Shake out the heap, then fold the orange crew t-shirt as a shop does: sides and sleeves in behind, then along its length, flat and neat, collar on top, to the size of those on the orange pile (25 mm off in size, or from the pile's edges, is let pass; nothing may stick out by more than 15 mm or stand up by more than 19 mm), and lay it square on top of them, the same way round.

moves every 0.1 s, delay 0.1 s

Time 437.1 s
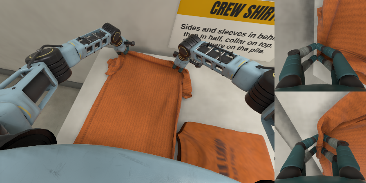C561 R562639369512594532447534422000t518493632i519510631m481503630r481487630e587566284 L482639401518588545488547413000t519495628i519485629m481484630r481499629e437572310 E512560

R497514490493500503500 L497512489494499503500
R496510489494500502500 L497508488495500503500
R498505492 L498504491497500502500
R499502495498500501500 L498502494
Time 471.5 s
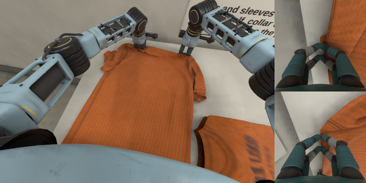C561 R563612373509597524465525410000t519494633i519509632m481505633r481495633e584555288 L507622397511589544478545414000t518505630i519495631m481495632r481505631e453564313 E512560

R510500511509504498500
R509503510508504498500
R507505508506504498500
R505505506505503499500
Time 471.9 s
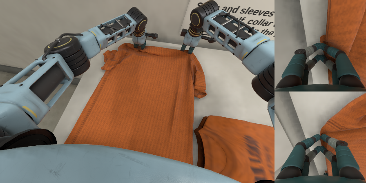C561 R566612377512594532462535414000t519494633i519509632m481505633r481495633e586556287 L507622397511589544478545414000t518505630i519495631m481495632r481505631e453564313 E512560

hold
hold
hold
hold
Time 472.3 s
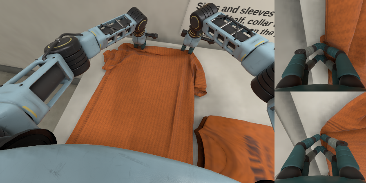C561 R567613379513593535460537416000t519494633i519509632m481505633r481495633e586557287 L507622397511589544478545414000t518505630i519495631m481495632r481505631e453564313 E512560

hold
R499498499 L499496498
R498496498499500499500 L499490498
R497493498 L498482498
R497490497498499500500 L497475497
R497489496498498500500 L495472495499500501500
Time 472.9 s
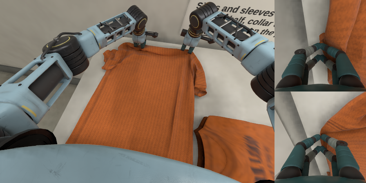C561 R567613378514593535460537416000t519494633i519509632m481505633r481495633e585556287 L507619396511589544478545414000t518505630i519495631m481495632r481505631e452563313 E512560

R497488496497498500500 L494470495498500501500i500531478
R496488495497497500500 L492470494496500501500
R496487495497497501500 L488471494495500501500
R496488494497497501500 L485473493494500501500m500531478
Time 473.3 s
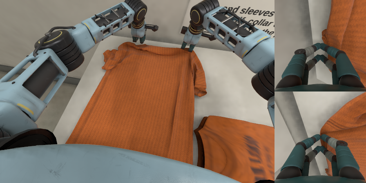C561 R566609377513594532462535414000t519494633i519509632m481505633r481495633e585555287 L505610395511590542478544413000t518505630i519495631m481495632r481505631e449560314 E512560

R496488494497497501500 L483477491494500502500
R497489494496496501500 L480481491494500502500
R496489495495496501500 L477485491493500502500
R497490495495497501500 L478490492494500502500
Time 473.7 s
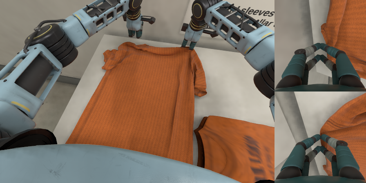C561 R564605376511595529465531411000t519494633i519509632m481505633r481495633e585553287 L500602393509593537477538410000t518505630i519495631m481495632r481505631e445557314 E512560

R498492496496498500500 L482493493495500501500
L488497495497500501500
R500498498499499500500 L494498496
R500499498
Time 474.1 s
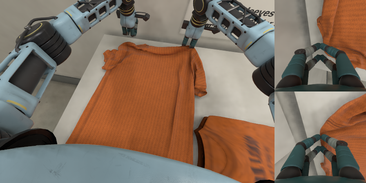C561 R564603375509597525468526409000t519494633i519509632m481505633r481495633e583551288 L494599391508595531477532408000t518505630i519495631m481495632r481505631e441556314 E512560

hold
hold
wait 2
R500502498
R501506497499500501500
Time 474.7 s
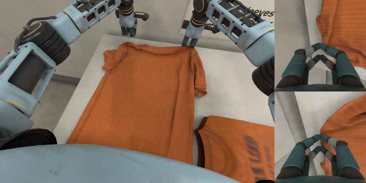C561 R564603375509597524468526409000t519494633i519509632m481505633r481495633e583551288 L493599390508595530477531408000t518505630i519495631m481495632r481505631e441556314 E512560

R501511496498500501500
R501514495497500501500
R500516493497500501500
R500516492496500501500
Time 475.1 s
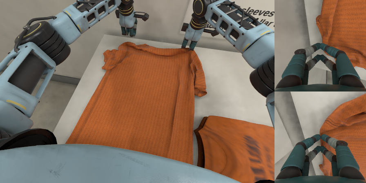C561 R564607374508597522468523408000t519494633i519509632m481505633r481495633e583553288 L493599390507595530477531408000t518505630i519495631m481495632r481505631e441556314 E512560

R500516490496500502500
R501515489495500502500
R500514488495500502500
R500512486494500502500
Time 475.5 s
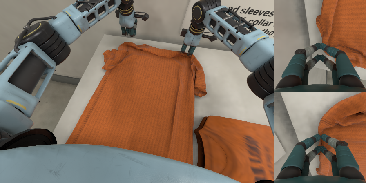C561 R564612371506598517468518407000t519494633i519510633m481505633r481495633e583555288 L493599390508595530477531408000t518505630i519495631m481495632r481505631e441556314 E512560

R499510484494500502500
R499508483493500502500
R500505485494500502500
R499503487495500502500
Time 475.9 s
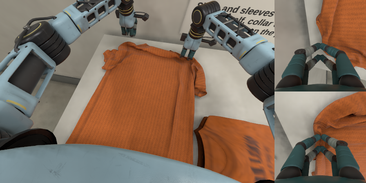C561 R564616366504599510467511406000t519494633i519510633m481505633r481495633e584557287 L493599390508595530477531408000t518505630i519495631m481495632r481505631e441556314 E512560

hold
hold
hold
hold
hold
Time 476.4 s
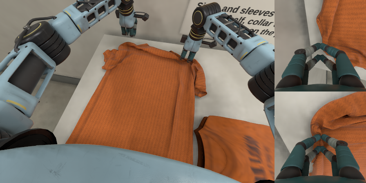C561 R563616364502600507467507406000t519494632i519510633m481505633r481495633e585558287 L493599390508595530477531408000t518505630i519495631m481495632r481505631e441556314 E512560

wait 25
L502500499
Rt500519489i500472483m500473482r500527482 L504500500501501499500
Rt500503495i500490493m500493493r500507493 L507502500503502499500
R500499498t500489498i500507498m500511498r500488498 L510503500504502499500
R500498498t500486499i500511499m500515499r500485499 L511504500504502499500
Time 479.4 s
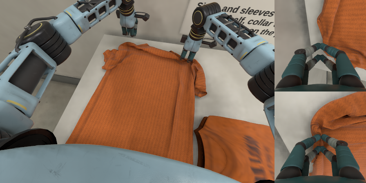C561 R563616364503600507467507406000t519493632i519509632m481505632r481495632e585558287 L494600391508595531476532408000t518505630i519495631m481495632r481505631e441556314 E512560

R500496498t500485500i500514500 L512505501504502499500e505501499
R501491499501502500500t500493501i500508501 L511505501505503498500
R500486501502504500500t500499500i500503500 L511506501505503498500
R498481503502508500500m500501500 L510506501505503498500
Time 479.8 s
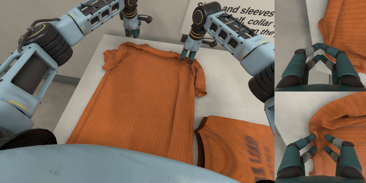C561 R563615364503600507467507406026t519478631i519520631m481519631r481481631e585557287 L498601392510593536474537411000t518505630i519495631m481495632r481505631e442557314 E512560

R494479506503511500500t500501500i500499500 L510507501504502499500
R490479509503515499500 L510508501504502499500
R485482512503517499500 L509509501503501499500
R481487514504518499500 L509510501504501499500
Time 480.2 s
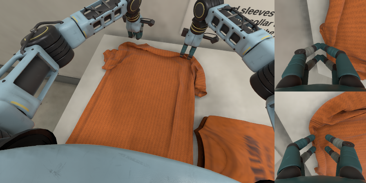C561 R562609366504599509456510411024t519480631i519520631m481520631r481480631e584555288 L502604393513591540472542413000t518505630i519495631m481495632r481505631e443558314 E512560

R478493514505518499500 L509511501504501499500
R478499513505517499500 L509512501504502498500
R480503512505515499500 L509512501
R484506509504512500500 L508510501503501499500
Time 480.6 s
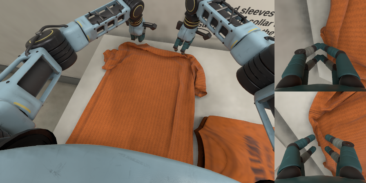C561 R556606371507599512439514422024t519480631i519520631m481520631r481480631e574552290 L505608393514589543472545415000t518505630i519495631m481495632r481505631e444560314 E512560

R487507506502509500500 L506508500502501499500
R492505502 L503505499
hold
L500500499501500500500
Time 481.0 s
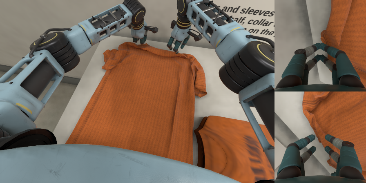C561 R551608375508599514430516430024t519480631i519520631m481520631r481480631e564552292 L507611394516588545471548417000t518505630i519495631m481495632r481505631e446562313 E512560

R501500497501500500500
R501500497
hold
hold
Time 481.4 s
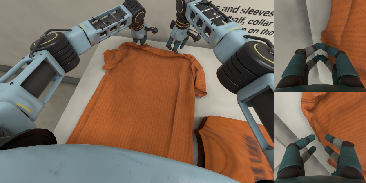C561 R551609375509599515430516431024t519480631i519520631m481520631r481480631e564552292 L507611394516588546471548417000t518505630i519495631m481495632r481505631e445562313 E512560

hold
L500499498
hold
R501498496
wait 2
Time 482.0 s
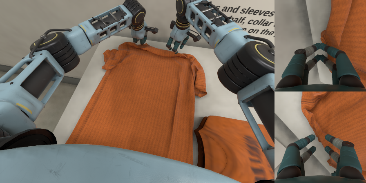C561 R551609375509599515430516431024t519480631i519520631m481520631r481480631e564552292 L508611394516588546471548417000t518505630i519495631m481495632r481505631e445562313 E512560

hold
hold
R502500499501497499500
R503500502502494499500 L500501499
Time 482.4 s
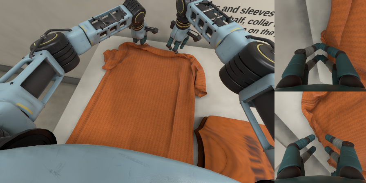C561 R551608375509599515430517431024t519480631i519520631m481520631r481480631e565552292 L507611394516588546471548417000t518505630i519495631m481495632r481505631e445562313 E512560

R505502504504489498500 L500503499
R506503506505485498500 L500505499
R506506506506483498500 L500507498
R506508506507482498500e518504497 L500508498
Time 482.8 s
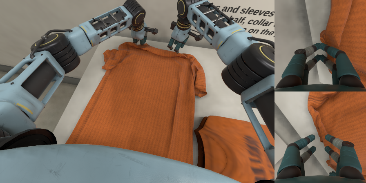C561 R552609377509598520440521423024t519480631i519520631m481520631r481480631e567553291 L507612394516588546471548417000t518505630i519495631m481495632r481505631e446563313 E512560

R504510503507481498500 L500510498
R504511502507482498500 L499511498
R502514500505487499500 L500513498
R501516499503492499500 L500514499
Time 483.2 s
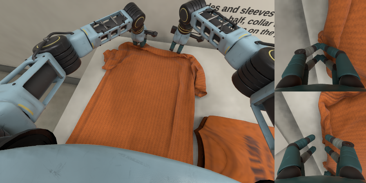C561 R554613379506596529457528414024t519480631i519520631m481520631r481480631e574555290 L507616394516588545471548417000t518505630i519495631m481495632r481505631e446564313 E512560

R500516498 L500513499m500532478
R500514498 L499512499
R500509498
hold
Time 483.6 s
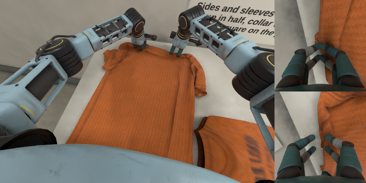C561 R554618379505595530462530413024t519480631i519520631m481520631r481480631e576558289 L507620394516588545471548417000t518505630i519495631m481495632r481505631e447566312 E512560

R500501498
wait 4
R500500499i500501500
R500500500
hold
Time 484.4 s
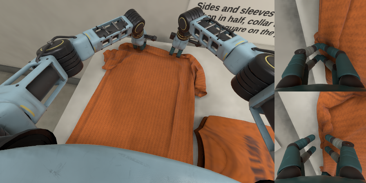C561 R554619379505595531462530413024t519480631i519520631m481520631r481480631e575558290 L507621394516588546471548417000t518505630i519495631m481495632r481505631e447566312 E512560

hold
hold
R500501498t500504501i500496501m500495500r500506500
R500501499t500504500i500496500
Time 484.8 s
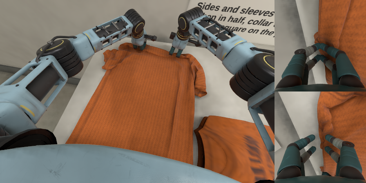C561 R554619380505595530462530413024t519480631i519520631m481520631r481480631e574558290 L507621394516588546471548417000t518505630i519495631m481495632r481505631e447566312 E512560

R500502499t500505500i500496500m500495500r500506500
R501503499t500506500i500495500m500495500r500506500
R500503499m500495500r500506500
R500503499t500505500i500496501m500495500r500506500
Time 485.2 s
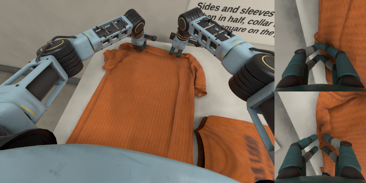C561 R554620380505595530462530413011t519486631i519514631m481514631r481487631e574559290 L507621394516588546471548417000t518505630i519495631m481495632r481505631e447566312 E512560

Rt500506500i500496501m500495500r500506500
R501502499t500506500i500496501m500495500r500506500
R501502499t500506500i500496501m500495500r500506500
Rt500507499i500495500m500495500r500506499 L500500499
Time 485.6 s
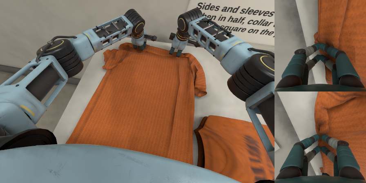C561 R554620380505595531462530413001t519492632i519509631m481509631r481494632e573559290 L507621394516588546471548417000t518505630i519495631m481495632r481505631e447566313 E512560

Rt500507499i500495500m500494500r500506499
Rt500506499i500494500m500493499
Rm500492499
Rt500504498m500494498r500504498
Rt500513494i500485492m500483491r500518491
R502501500501501500500t500521489i500474484m500472483r500529483 L500500500
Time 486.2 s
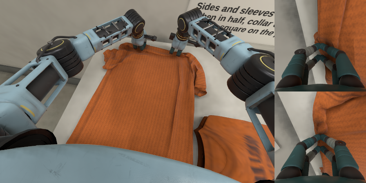C561 R554620380505595531462530413000t519494633i519506633m481506633r481494633e573559290 L507621394516588546471548417000t518505630i519495631m481495632r481505631e447566313 E512560

R502498502502501500500t500525485i500468477m500466476r500536475 L500500501
R503494504504502500500 L500500503
R503491507506503500500 L500499505
R503490509507504500500r500534476 L500499506
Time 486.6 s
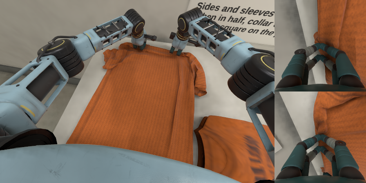C561 R554619381506594533460532414000t519496632i519506632m481505632r481496633e573559290 L507621395516588545471548417000t518505630i519495631m481495632r481505631e448566312 E512560

R503491510508504500500 L500500507
R503493511508504500500 L500500508
R503496511508505500500 L501500508
R504499511508505501500 L501500509
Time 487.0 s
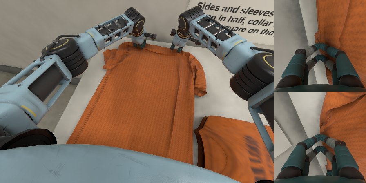C561 R555617385507591540456539419000t519496632i519506632m481505632r481496633e574558290 L507621398516588545471548417000t518505630i519495631m481495632r481505631e451566312 E512560

R504502512509505501500 L500500509
R504504511508504501500 L499500509
R503505510507503500500 L500500507
R501504506505502500500 L500500504
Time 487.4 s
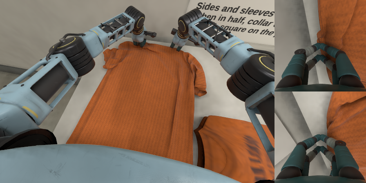C561 R556617390509587548452546425000t519496632i519506632m481505632r481496633e573559290 L507621402516588545471548417000t518505630i519495631m481495632r481505631e457564312 E512560

R501502503
hold
hold
hold
hold
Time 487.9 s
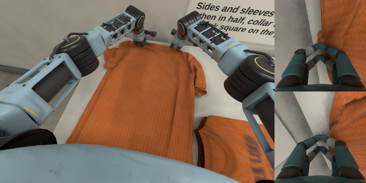C561 R557618392510586551451548427000t519496632i519506632m481505632r481496633e571560290 L508621403516588546471548417000t518505630i519495631m481495632r481505631e460563312 E512560

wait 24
R500491497499501501500t500520487i500472481m500471480r500530479
R500482497499502501500t500505495i500489492m500488491r500512491
R501473495497504502500t500487499i500509498m500510498r500490498
R502469492496506503500t500481500i500517500m500517499r500481499
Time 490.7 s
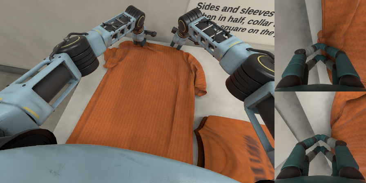C561 R557615391510586550449547428000t519495631i519506631m481506631r481495632e572559290 L508621403516588546471548417000t518505630i519495631m481495632r481505631e460563312 E512560

R505471488494510505500
R507475484493513507500
R509480479492515508500i500505500m500505500r500495500
R511482475491516508500
